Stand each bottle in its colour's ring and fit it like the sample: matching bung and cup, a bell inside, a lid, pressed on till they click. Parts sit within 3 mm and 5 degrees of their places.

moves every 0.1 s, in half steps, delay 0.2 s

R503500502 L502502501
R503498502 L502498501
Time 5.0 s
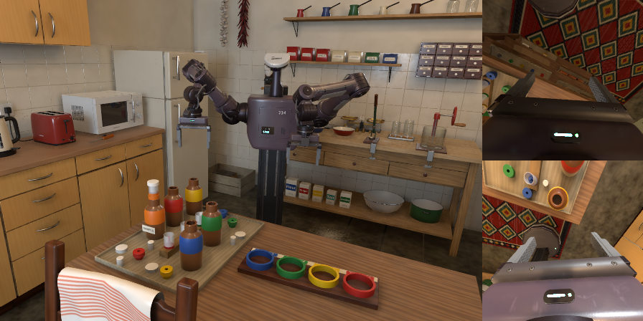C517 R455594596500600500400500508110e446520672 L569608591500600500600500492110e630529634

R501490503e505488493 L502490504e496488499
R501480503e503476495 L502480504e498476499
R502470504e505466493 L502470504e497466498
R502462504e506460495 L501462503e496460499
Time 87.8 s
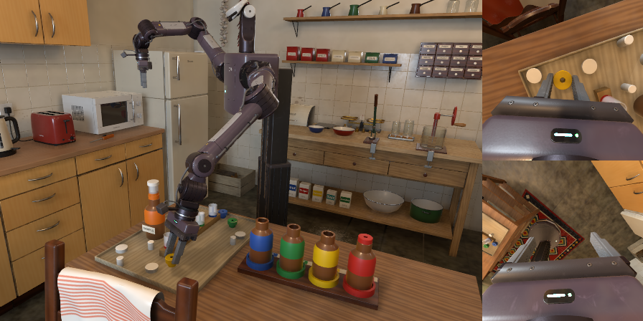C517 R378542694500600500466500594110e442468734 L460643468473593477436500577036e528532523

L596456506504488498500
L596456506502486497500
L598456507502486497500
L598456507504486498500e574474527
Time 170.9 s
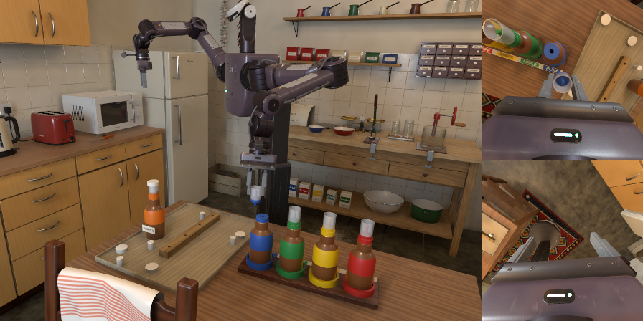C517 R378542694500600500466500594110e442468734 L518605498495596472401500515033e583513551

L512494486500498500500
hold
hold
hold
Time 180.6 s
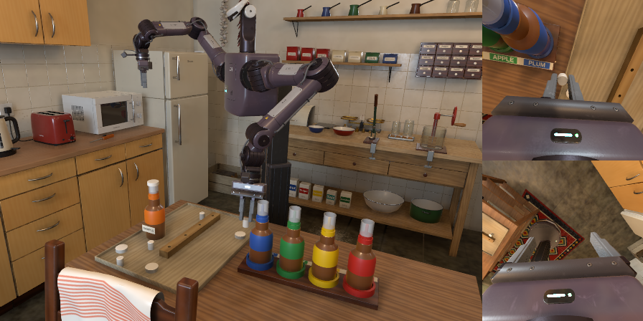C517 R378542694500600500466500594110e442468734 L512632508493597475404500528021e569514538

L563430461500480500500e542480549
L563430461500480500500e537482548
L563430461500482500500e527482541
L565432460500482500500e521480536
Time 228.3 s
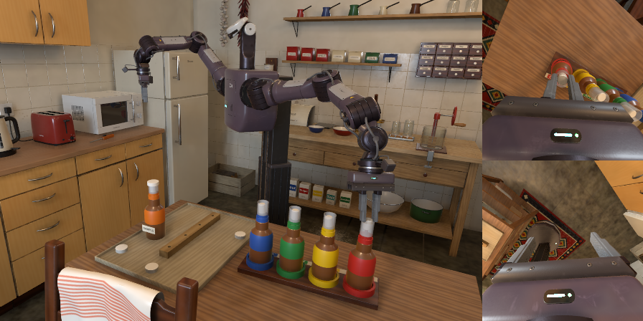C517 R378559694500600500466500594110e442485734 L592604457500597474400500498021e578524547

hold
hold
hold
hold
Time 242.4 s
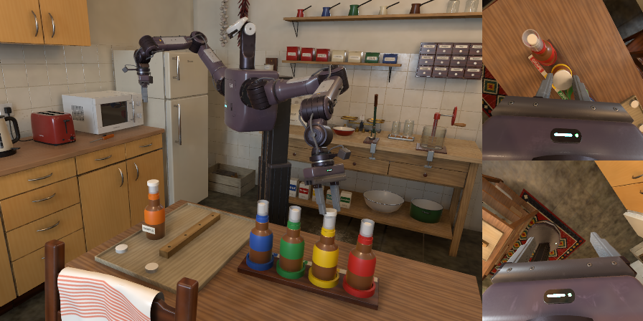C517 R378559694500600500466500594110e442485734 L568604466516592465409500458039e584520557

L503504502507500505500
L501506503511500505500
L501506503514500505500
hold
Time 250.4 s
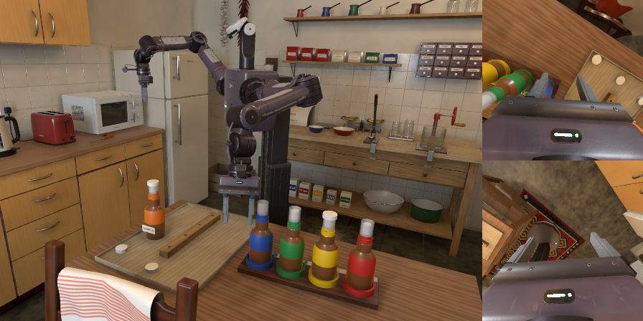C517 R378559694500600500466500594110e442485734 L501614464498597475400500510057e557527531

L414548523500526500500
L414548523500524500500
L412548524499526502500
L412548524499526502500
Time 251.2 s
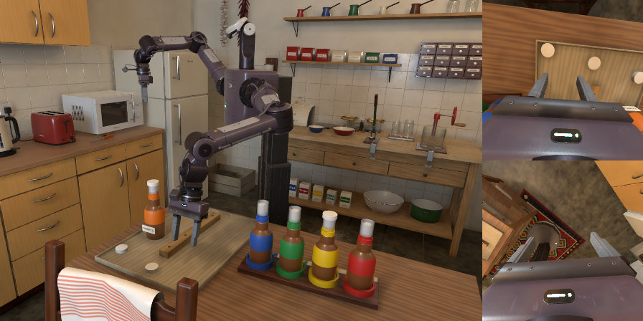C517 R378559694500600500466500594110e442485734 L459637474488597478413500549057e531552524

L431538518499512502500
L445530516499508502500
L459524513
L474516509500502500500
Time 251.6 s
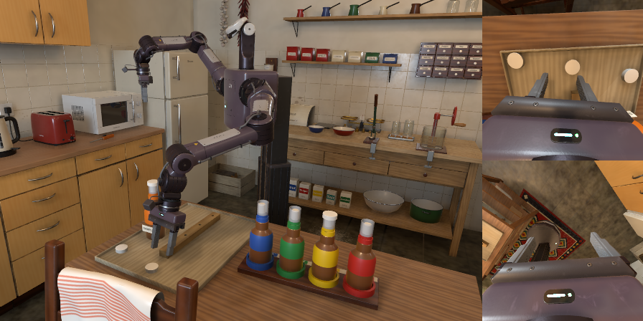C517 R378559694500600500466500594110e442485734 L443646477485597479419500558057e518560525

L485508507
L495504504
L499502502
hold
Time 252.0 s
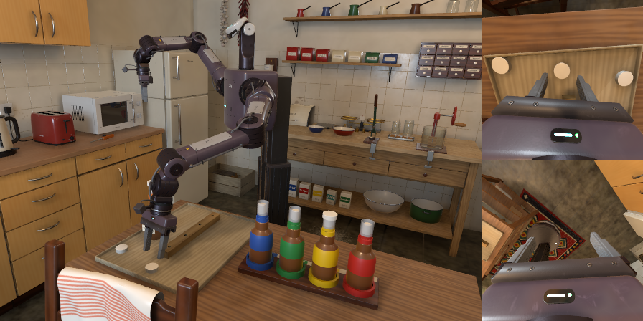C517 R378559694500600500466500594110e442485734 L439648478485597479419500559057e513561526

hold
hold
L501510498
L499520494
L496534492
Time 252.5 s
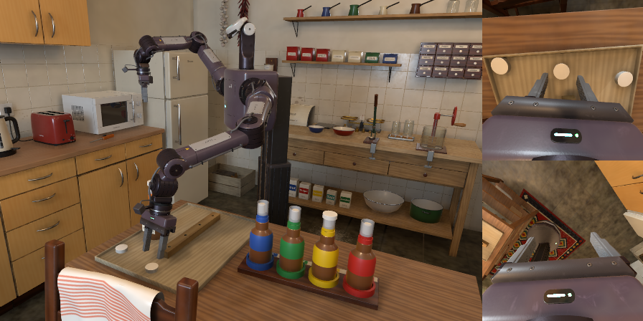C517 R378559694500600500466500594110e442485734 L439649478485597479419500559057e513562527

L494542491
L496538495
L500526500499500502473
L503514502
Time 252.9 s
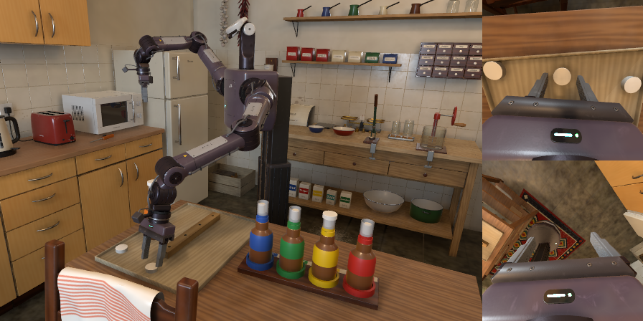C517 R378559694500600500466500594110e442485734 L438656476485597480419500559057e508564528

L503506502
L502502501
L501502503
hold
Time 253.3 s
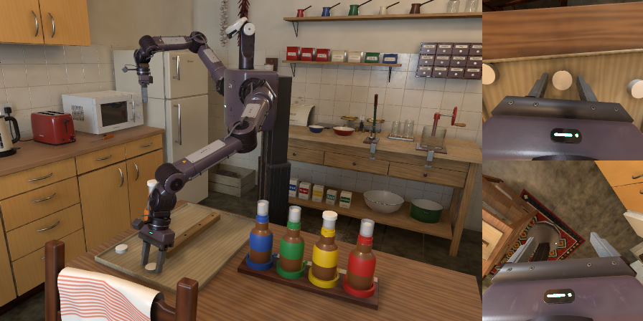C517 R378559694500600500466500594110e442485734 L438659476484597479419500559057e507566529

hold
hold
hold
L503490502
L504476501
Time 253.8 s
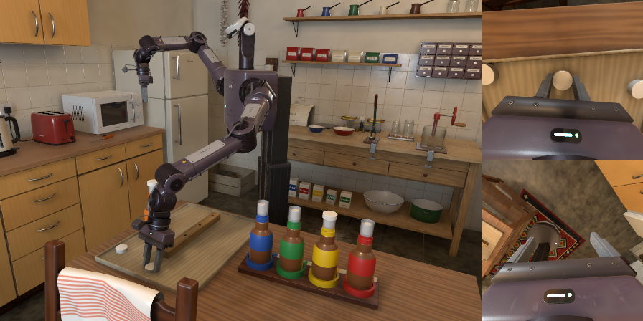C517 R378559694500600500466500594110e442485734 L438660476484597479419500559039e506566530

L512456501
L523440502
L549434500500496500500
L572434499500492500500
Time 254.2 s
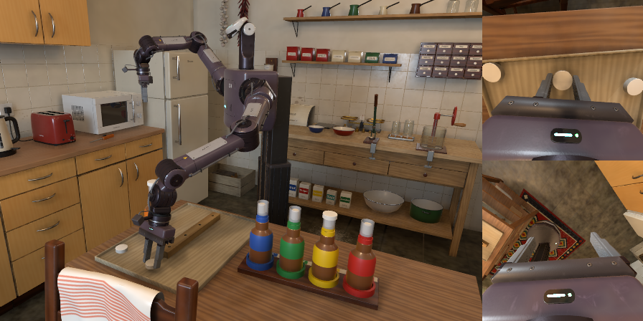C517 R378559694500600500466500594110e442485734 L439652475484597479419500559039e513562527

L583434497499488502500
L584434498497484501500
L584436498497482501500
L583436497499482502500
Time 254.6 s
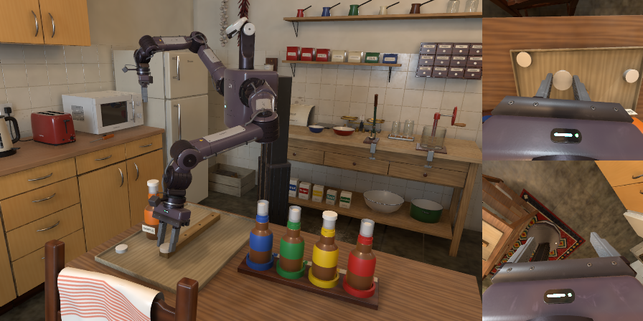C517 R378559694500600500466500594110e442485734 L452639475485596477416500554039e527555524

L584436495498482503500
L584436495496482502500
L586436496497482501500
L586434496497480501500e555446526
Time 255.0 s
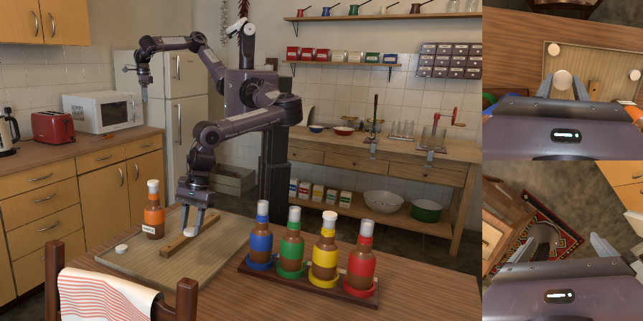C517 R378559694500600500466500594110e442485734 L471624473487595473409500542039e544540525

L584436498497480501500e556454532
L584438498497482501500e555458536
L589442501497482501500
L594450505496480499500
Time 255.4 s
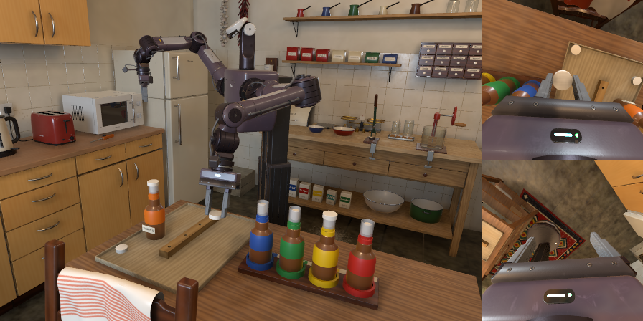C517 R378559694500600500466500594110e442485734 L492608472491594468404500527039e561524534

L599460512494480501500
L601470519496480502500
L602482525497478501500
L600496531496480499500e545482561
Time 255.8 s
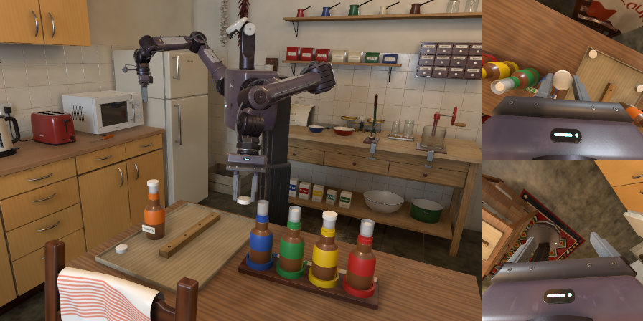C517 R378559694500600500466500594110e442485734 L510598473495593464401500514039e570516543

L591506534496484499500
L582512533498488499500
L565516528500494500500
L549514524500498500500
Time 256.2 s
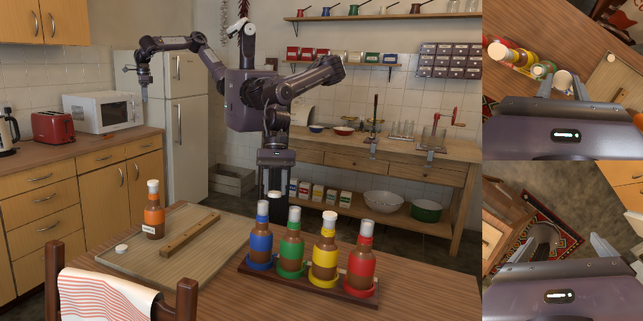C517 R378559694500600500466500594110e442485734 L532596479500592461400500499039e581511557

L532510517500498500500
L519506511
L510504507
hold
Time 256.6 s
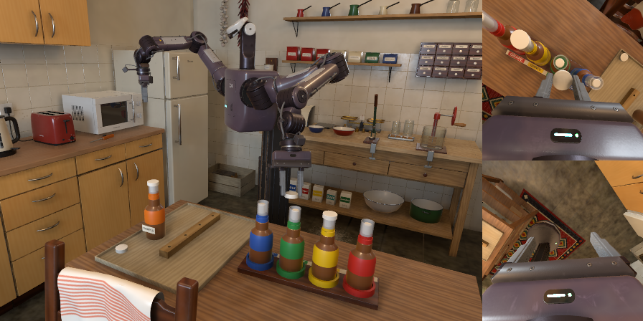C517 R378559694500600500466500594110e442485734 L544599485502592461400500495039e586509566

hold
L502500501
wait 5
L502504497
L502508487
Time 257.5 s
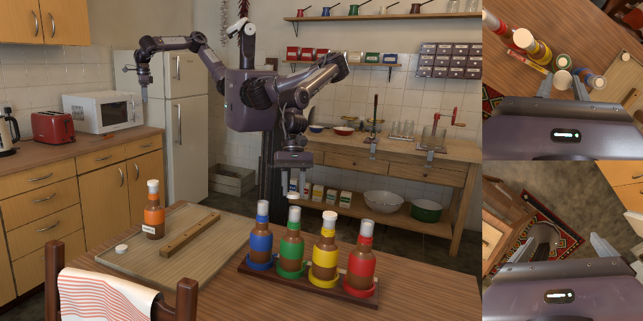C517 R378559694500600500466500594110e442485734 L545599485502592461400500495039e586509567

L503512475
L504516466e491512474
L503514471e493514478
L501510481
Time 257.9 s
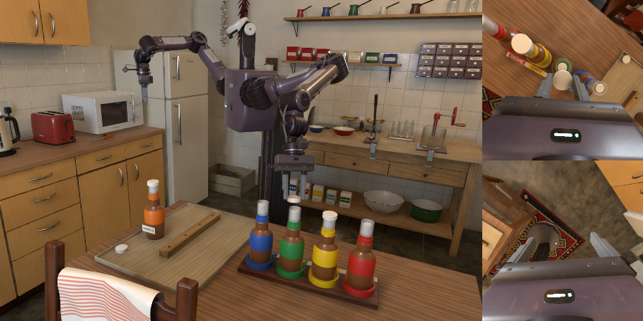C517 R378559694500600500466500594110e442485734 L545602479502592462400500495039e584511562

L501506491
L501506498
L503504499
L502504497
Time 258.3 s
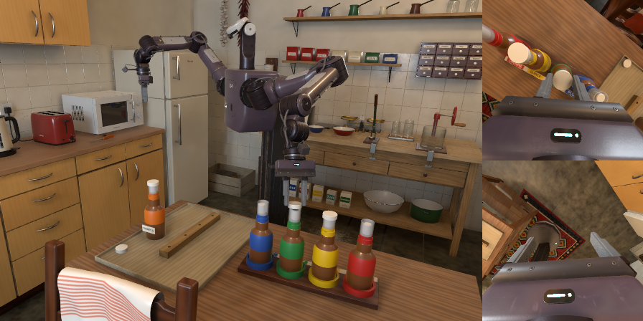C517 R378559694500600500466500594110e442485734 L545604476502592461400500495039e583512560

L502504494
L502502494
L501504498504500501500
L502508501509500501500
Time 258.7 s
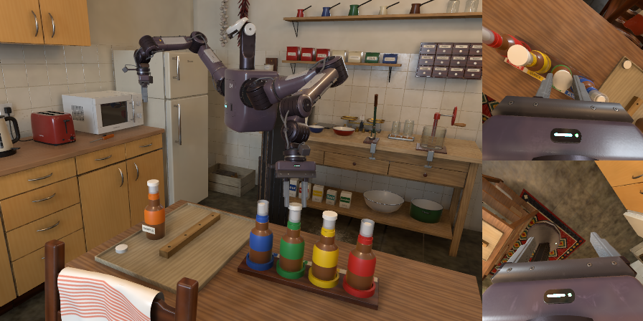C517 R378559694500600500466500594110e442485734 L545604475502592461400500495039e583513559

L501508503512500501500
L501504503513500499500
L502502504
L502502504503500499500
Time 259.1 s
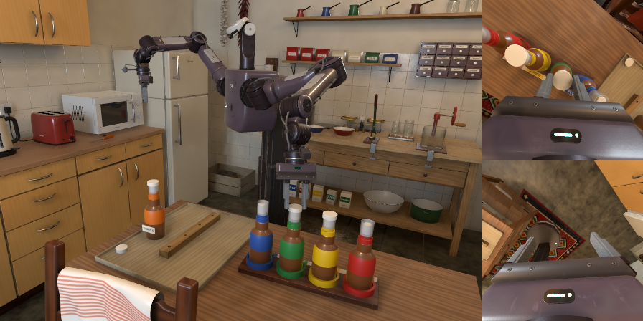C517 R378559694500600500466500594110e442485734 L545605475501595469400500495039e580513555

hold
hold
hold
hold
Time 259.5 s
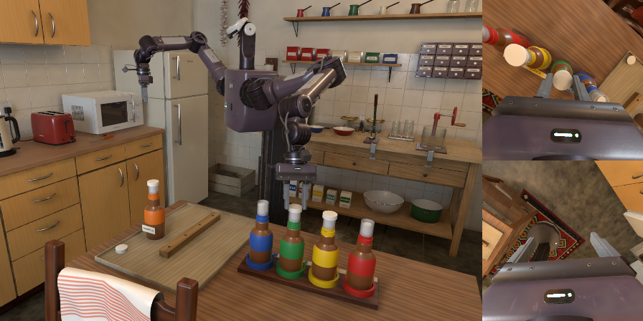C517 R378559694500600500466500594110e442485734 L545605475502596471400500495039e580513555

L501510503504500501500
L501518503507500500500
L502524504
L503530502
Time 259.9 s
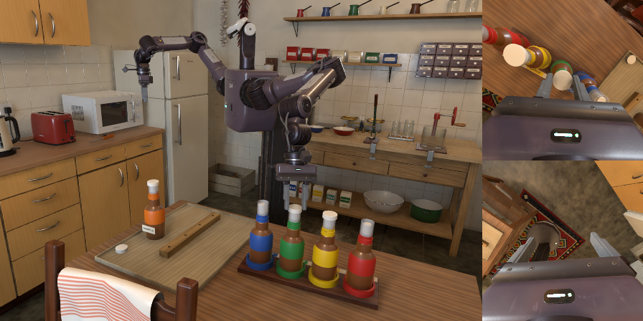C517 R378559694500600500466500594110e442485734 L545606475501596473400500495039e580513554

L503536502
L503540502
L503540502
hold
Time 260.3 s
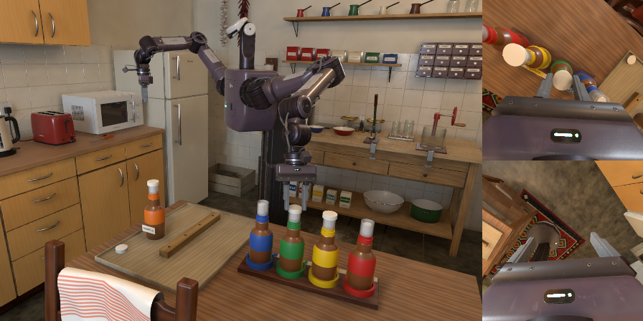C517 R378560695500600500466500594110e442485734 L545606475501596471400500495039e579513553

hold
hold
hold
hold
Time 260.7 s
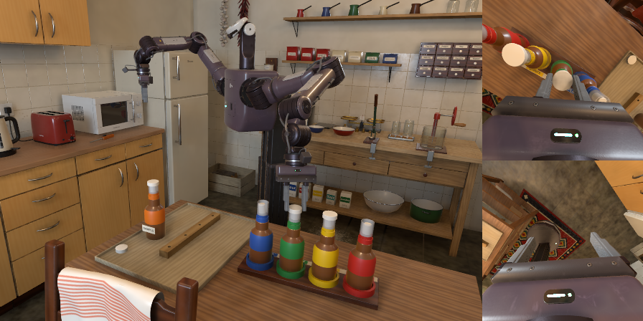C517 R378560695500600500466500594110e442485733 L545607475502596471400500495039e579514553

hold
hold
hold
hold
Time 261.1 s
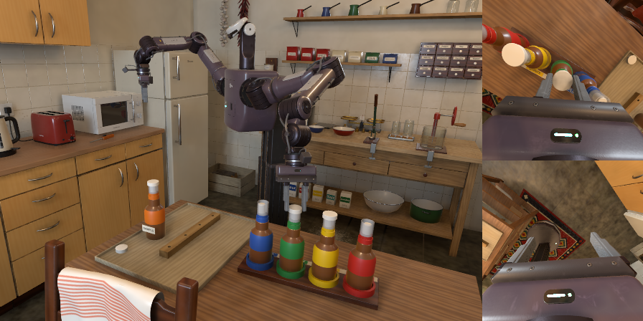C517 R378560695500600500466500594110e442485733 L545607475502596472400500495039e579514553

hold
hold
hold
hold
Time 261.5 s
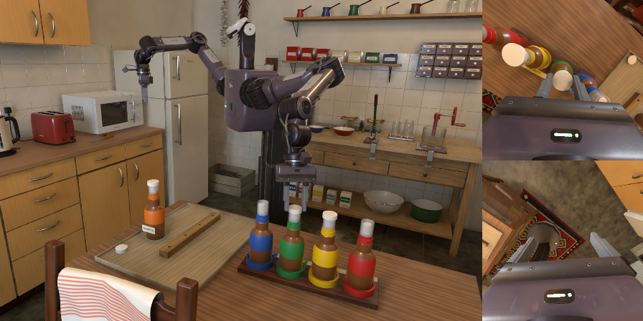C517 R378560695500600500466500594110e442485733 L545607475502596472400500495039e579514553

hold
hold
hold
hold
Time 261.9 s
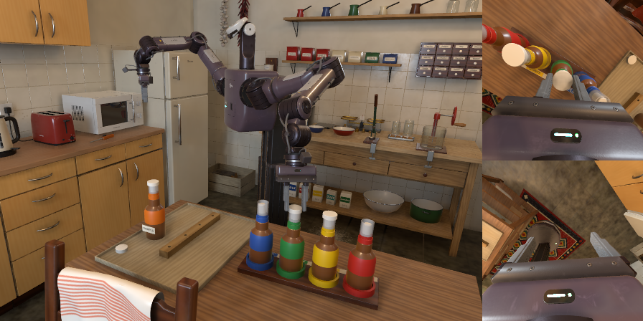C517 R378560695500600500466500594110e442485733 L545607475502596472400500495039e579514553

hold
hold
hold
hold
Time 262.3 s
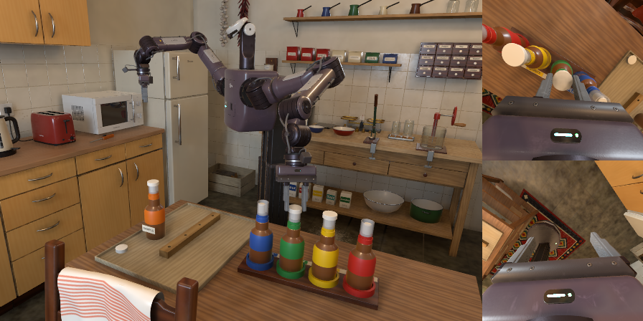C517 R378560695500600500466500594110e442485733 L545607475502596472400500495039e579514553

hold
hold
hold
hold
